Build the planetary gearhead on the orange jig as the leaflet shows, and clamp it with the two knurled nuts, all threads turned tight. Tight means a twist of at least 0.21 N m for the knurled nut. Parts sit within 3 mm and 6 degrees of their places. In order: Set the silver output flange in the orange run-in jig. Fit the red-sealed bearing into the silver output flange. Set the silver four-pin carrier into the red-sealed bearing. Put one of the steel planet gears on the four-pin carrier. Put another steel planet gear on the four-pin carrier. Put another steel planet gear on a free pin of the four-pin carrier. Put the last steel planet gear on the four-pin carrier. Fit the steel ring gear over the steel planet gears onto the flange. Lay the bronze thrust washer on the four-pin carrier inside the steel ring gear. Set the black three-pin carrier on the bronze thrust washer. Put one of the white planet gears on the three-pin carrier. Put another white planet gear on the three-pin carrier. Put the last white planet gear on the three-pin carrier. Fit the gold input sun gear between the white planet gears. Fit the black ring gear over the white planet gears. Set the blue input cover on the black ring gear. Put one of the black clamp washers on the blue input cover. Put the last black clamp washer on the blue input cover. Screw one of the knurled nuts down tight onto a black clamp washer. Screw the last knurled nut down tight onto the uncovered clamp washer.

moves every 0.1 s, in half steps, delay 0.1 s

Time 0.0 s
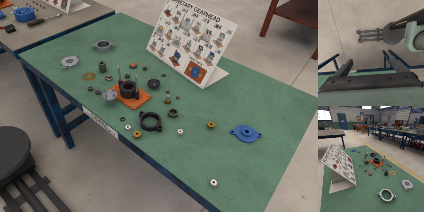C545 R334589395500600500424500565110e268529457

hold
R505502509
R512506520
R525512540
R538518563
R548522579500498500500
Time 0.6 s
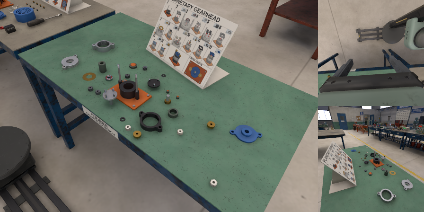C545 R340592404500600500424500565110e268529459

R553524586
R555524588500498500500
R555526590500496500500
R553526588
R553524588500498498494
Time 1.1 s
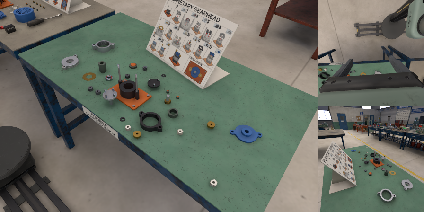C545 R354598426500600500423500563110e270529460

R555524590
R555526588502498500500
R555526588502496500500
R553524588
R553524588500498500500e547514494
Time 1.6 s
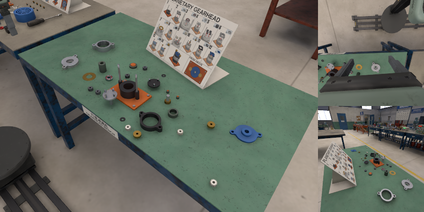C545 R370606453500600500421500562104e282531460

R555526588500496500500e553518493
R555528586
R553528590500498498500
R553530588500498498500
R551536585
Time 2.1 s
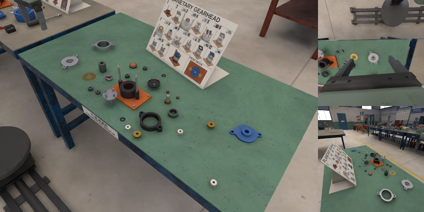C545 R385613477500600500420500560104e298537461

R550548579502498500500
R545560572
R535566557500498498500
R521564537
R510552517
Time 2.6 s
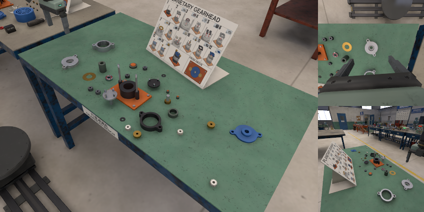C545 R396629494500600500419500558104e314546466

R505536507
R500520502
R500510500
hold
hold
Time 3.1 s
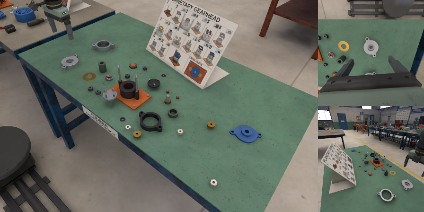C545 R397635495500600500419500558104e315548467

hold
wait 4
R500512500
R500528500
R500544500
R498554500500502502500e519516492
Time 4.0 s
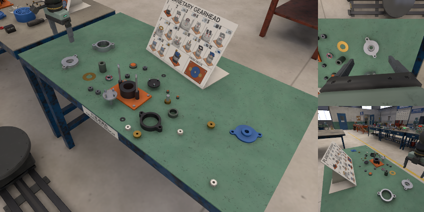C545 R397641495500600500419500558104e317549467

R500560498
R500560498
R500560500500502498500
R500558500
R500556500
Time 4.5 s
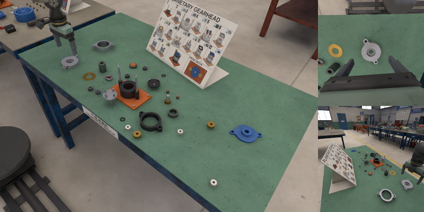C545 R397657495500600500420500560104e323554466

R500550500500502500500
R500536500
R500522500
R500512500
hold
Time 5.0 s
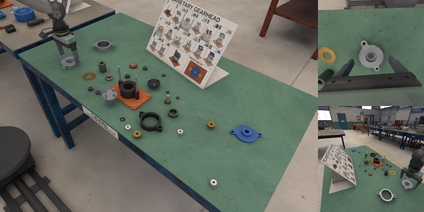C545 R397666495500600500420500561104e326558467

R500502500
hold
hold
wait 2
R498510498
R498522498
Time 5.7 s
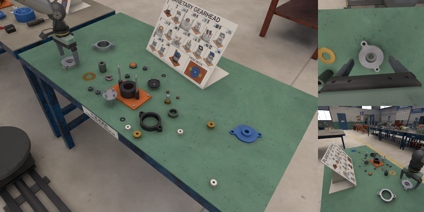C545 R397667495500600500420500561104e327558467

R500526498
R500524500
R500516500
R500510500
hold
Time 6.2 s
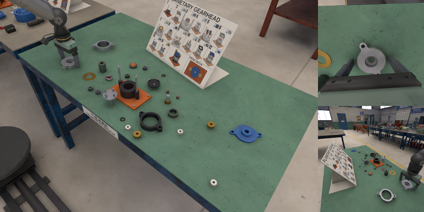C545 R397672494500600500420500561104e329560467

R500502502
R500502502500500500464
hold
R500502500
hold
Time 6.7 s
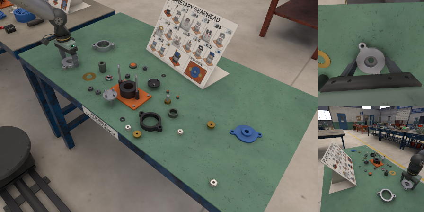C545 R397673495500600500420500560081e329561467

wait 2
R500488498
R500468498
R500436500
R500412502
R500398500
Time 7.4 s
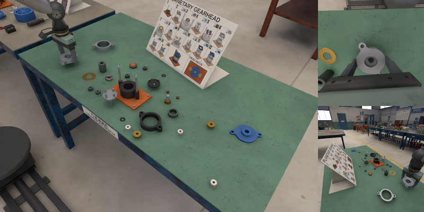C545 R396660495500600500420500560081e324555467

R500396498
R500398500
R500406502
R500432502e485486494
R502458500
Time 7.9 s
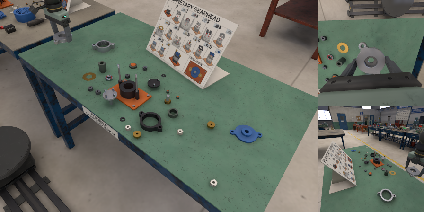C545 R396635495500600500420500561081e315548466

R502480498
hold
hold
hold
B500498500
B500493500
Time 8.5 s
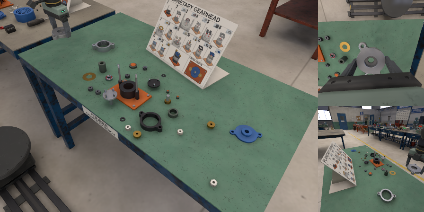C545 R397633495500600500420500561081e315547466

B500484500
B500475500
B500468500
B500461500
B500454501
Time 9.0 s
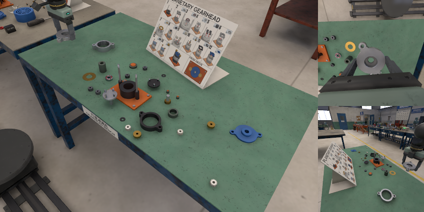C545 R406633487500600500420500561081e326547456

B499448501
B499443500
B500439500
B500435500
B500433500
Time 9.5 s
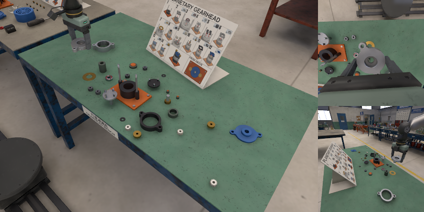C545 R429633467500600500420500560081e350547435

B499431501
B499431501
B500431500
B500433500
B499435501
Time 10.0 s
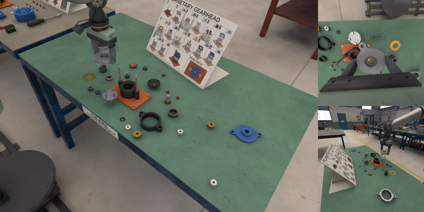C545 R458633442500600500420500560081e379547410

B499439501
B500443500
B500448500
B500454500
B499461500
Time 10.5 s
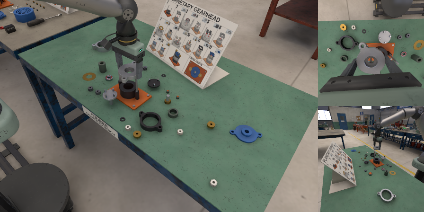C545 R480633423500600500420500560081e399547394

B499468500
B500476500
B500484500
B500492500
hold
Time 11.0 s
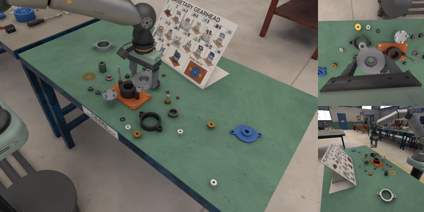C545 R493633412500600500420500560081e411547382

hold
hold
hold
R498498502500498500500
R492496511500492500500
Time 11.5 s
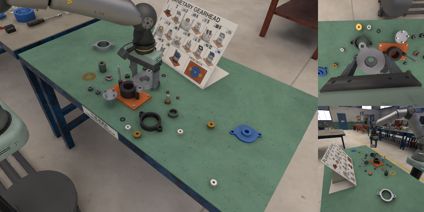C545 R493633412500600500420500560081e411547383

R485492522500480500500
R473488539500452500500
R463486553500428500500
R458484561500418500500
R457484563500414500500
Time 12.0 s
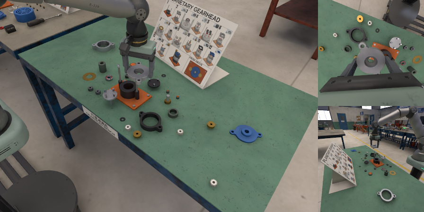C545 R485630423500600500401500513081e408545384

R457492563500414500500
R460504559500418500500
R468520546500442500500
R478532531500468502500e512508500
R488530517
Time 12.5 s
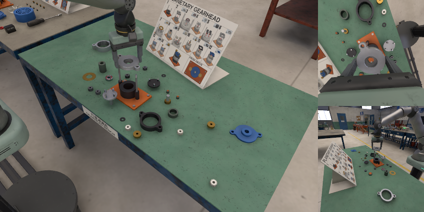C545 R475633438500600500412500453081e408545385

R497522504500498500500
R500512500
R500506500
hold
hold
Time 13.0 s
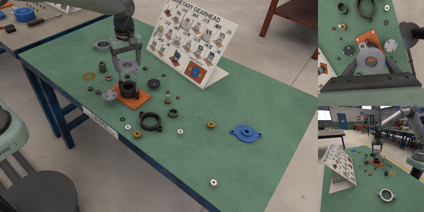C545 R475636438500600500412500452081e409545385

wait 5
R498500502
R494504501500498500500
R496506501
R498506500
R500508500
R500510500
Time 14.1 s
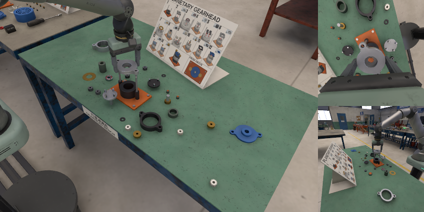C545 R474638438500600500413500451081e409546386

R500510500
R500508500
R500506500
hold
hold
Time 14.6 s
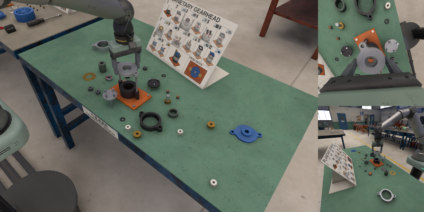C545 R474641438500600500413500451081e410546386

hold
R500520500
R500542500
R500552500
R500550500
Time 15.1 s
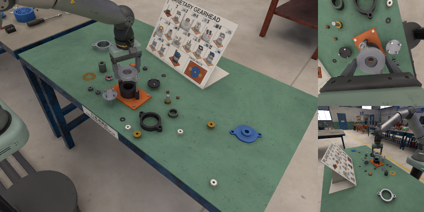C545 R474648438500600500413500451081e413548386

R500550500
R500548500
R500534500
R500520500
R500512500
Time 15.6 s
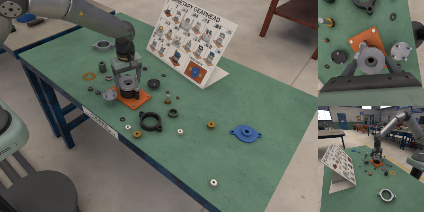C545 R474659438500600500413500451081e417552388

R500508500
hold
hold
R500502498500500500511
hold
hold
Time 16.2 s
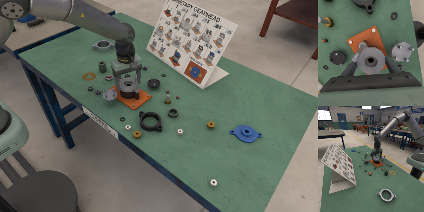C545 R474660438500600500413500451093e418553388

hold
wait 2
R500488500
R498472502
R491456509500502500500
R483450518500506500500
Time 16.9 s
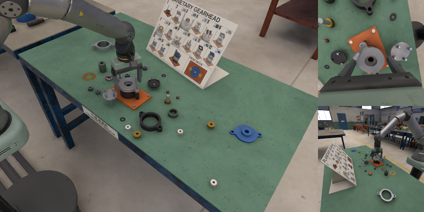C545 R474656439500600500413500451092e415550387

R465466538500514500500
R446492555500520500460e479486523
R437514566500524500500
R435528566500528500500
R435536566500528500500
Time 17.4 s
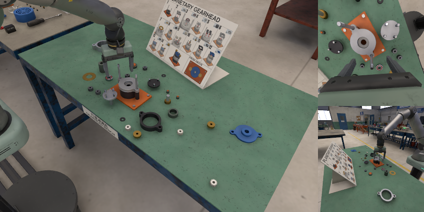C545 R463652450500600500406500465092e410547393

R439542562500524500500
R455546546500518500500
R472544529502510500500
R488534513502504500500
R497522504
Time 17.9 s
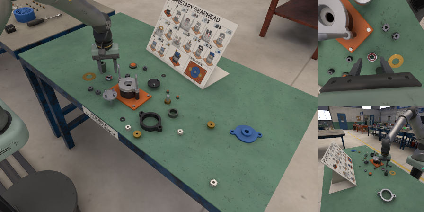C545 R449664464500600500401500484052e410550405

R500514500
hold
R500502500
hold
hold
hold
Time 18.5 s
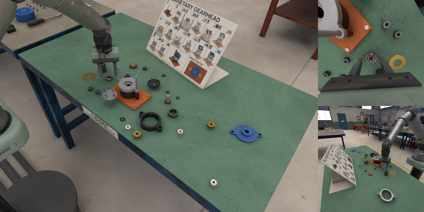C545 R449667465500600500401500484052e411550406

R500508500
R500516500
R500518502
R500514502
R500508500
hold
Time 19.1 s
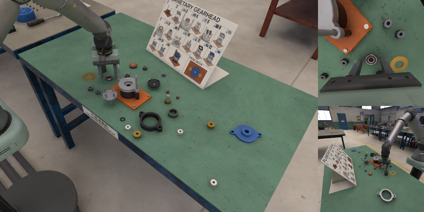C545 R449670465500600500401500484052e413552407

hold
R500500500500500500467
hold
hold
hold
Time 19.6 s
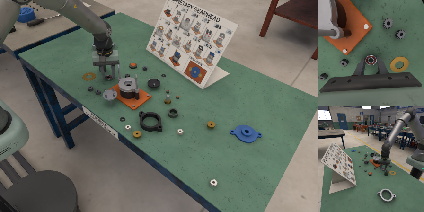C545 R449671465500600500401500484033e413552407

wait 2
R500486500
R500468500
R503442496
R507420493
R512412489500490502500
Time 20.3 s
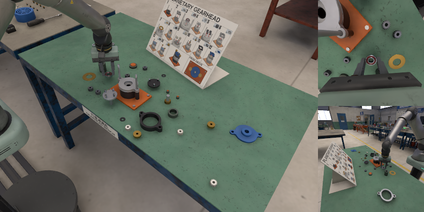C545 R449661464501600500401501484033e408547403

R516412484500478502500
R524420475498470500500
R528428469500466500500
R535438464500466500500e497492463
R540446461500468500500
